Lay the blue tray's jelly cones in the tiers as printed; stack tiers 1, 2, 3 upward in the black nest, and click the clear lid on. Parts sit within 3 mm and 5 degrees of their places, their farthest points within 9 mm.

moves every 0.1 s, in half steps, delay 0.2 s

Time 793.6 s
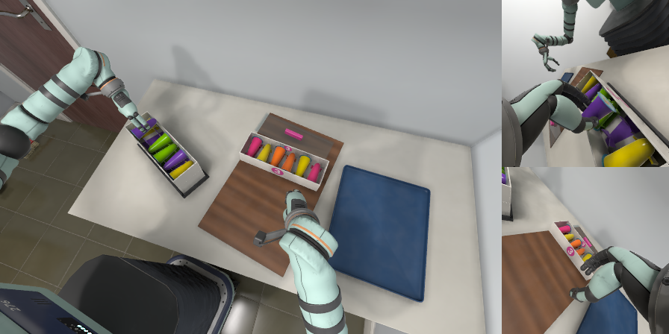C565 R514644285495600500523501597038t512514605i518564606m504565605e522634197 L403648360510599490430514570021t513478604i518443605m503444605e340615326

R502502492500504496500
R500500496
hold
hold
hold
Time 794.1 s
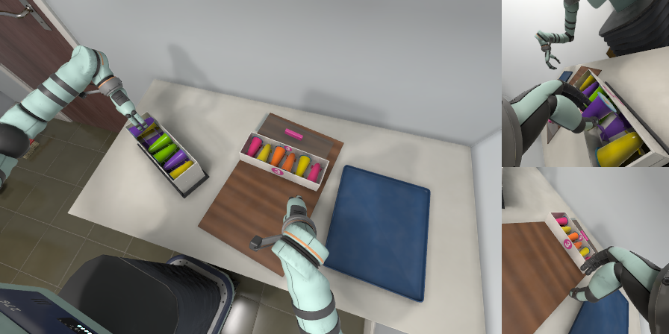C565 R515645283500600500526500597038t512514605i518564606m504565605e522635196 L402648361509599490429513569021t513478604i518443605m503444605e339614326

hold
hold
R501496497 L501496497
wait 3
L501504497498500501500
L501516497498500504500
L501532497496500505500
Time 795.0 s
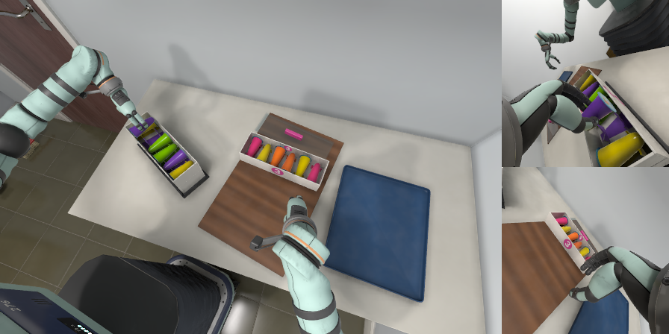C565 R516645283500600500526500597038t512514605i518564606m504565605e522635196 L402648360509599490429513569021t513478604i518443605m503444605e340614326

L501546497496500505500
L501550497
L499544498
L499530498500500500500t502489498i499508498m501504500
L499516498
